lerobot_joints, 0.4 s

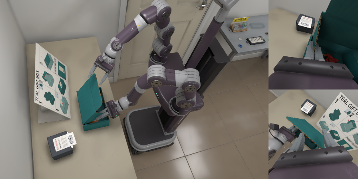R joints -15 12 2 114 -138 -16 -76, 513 -26 320, 56 34 -76, 73 -64 25, 62. L joints -20 13 66 89 -150 54 -2, 530 111 126, 90 10 -43, 14 -99 7, 6. Torso joints 705. Base. Camera 620 619 1270, -26 -48 -84, -95 28 14
{"right_j1.pos": -14.8, "right_j2.pos": 11.8, "right_j3.pos": 2.5, "right_j4.pos": 113.9, "right_j5.pos": -137.8, "right_j6.pos": -16.3, "right_j7.pos": -76.3, "right_grip.pos": 66, "left_j1.pos": -20.4, "left_j2.pos": 12.7, "left_j3.pos": 65.9, "left_j4.pos": 89.5, "left_j5.pos": -149.9, "left_j6.pos": 53.9, "left_j7.pos": -1.9, "left_grip.pos": 7, "t1.pos": 705.2, "forward.pos": 0.0, "left.pos": 0.0, "turn_left.pos": 0.0}

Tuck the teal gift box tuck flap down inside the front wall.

{"right_j1.pos": -12.8, "right_j2.pos": 23.2, "right_j3.pos": 1.0, "right_j4.pos": 98.1, "right_j5.pos": -136.8, "right_j6.pos": -32.1, "right_j7.pos": -90.7, "right_grip.pos": 66, "left_j1.pos": -20.5, "left_j2.pos": 12.8, "left_j3.pos": 66.0, "left_j4.pos": 89.4, "left_j5.pos": -149.8, "left_j6.pos": 54.2, "left_j7.pos": -1.9, "left_grip.pos": 0, "t1.pos": 705.2, "forward.pos": 0.0, "left.pos": 0.0, "turn_left.pos": 0.0}
